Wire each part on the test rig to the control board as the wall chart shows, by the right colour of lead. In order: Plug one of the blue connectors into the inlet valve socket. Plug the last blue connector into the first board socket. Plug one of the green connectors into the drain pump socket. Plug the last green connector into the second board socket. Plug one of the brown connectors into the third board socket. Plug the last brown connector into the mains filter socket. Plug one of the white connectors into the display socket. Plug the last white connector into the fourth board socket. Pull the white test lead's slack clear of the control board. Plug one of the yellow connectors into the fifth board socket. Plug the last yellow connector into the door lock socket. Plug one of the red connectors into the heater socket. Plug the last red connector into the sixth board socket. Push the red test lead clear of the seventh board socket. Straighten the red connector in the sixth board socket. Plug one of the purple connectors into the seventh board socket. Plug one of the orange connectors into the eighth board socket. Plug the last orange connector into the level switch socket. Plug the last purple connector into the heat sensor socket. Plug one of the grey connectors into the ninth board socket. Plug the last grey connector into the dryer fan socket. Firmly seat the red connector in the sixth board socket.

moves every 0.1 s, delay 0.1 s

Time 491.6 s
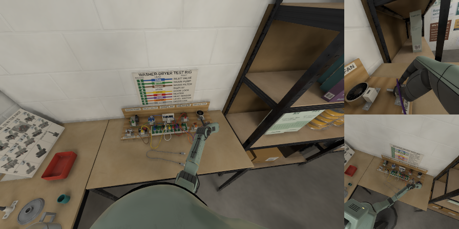C545 R580694413499570572600495506001t520542648i521571649m508554576r486552567e515655289 E483546

R500514501
R500514501
R500512500
hold
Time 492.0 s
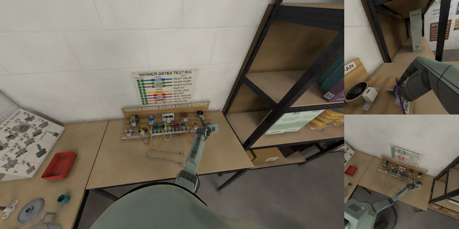C545 R580696413499569572600495506001t521542648i521571649m508554576r486552567e515655289 E483546

hold
R499508500
R499503499
R500501499
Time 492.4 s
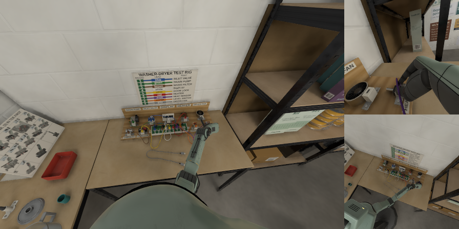C545 R580695412499569572600495506001t521542648i521571649m508554576r486552567e515655288 E483546

R500500499
R499499499
hold
hold
